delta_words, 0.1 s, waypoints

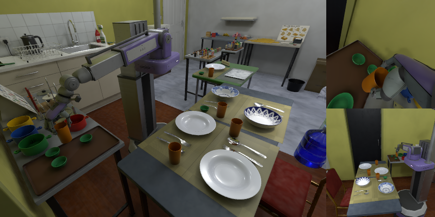R -510 484 611, 0 100 0, -66 0 -76, 50, tips 15 13 122, 24 77 123, 6 78 123, -8 29 68, -17 30 59. Base. Camera 609, -1 53 85, 100 3 0

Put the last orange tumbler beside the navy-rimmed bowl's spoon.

R up 7 near 1 tipaway 0 close 14t501521496i499489499m500488497r500500496l501501498 B500500500
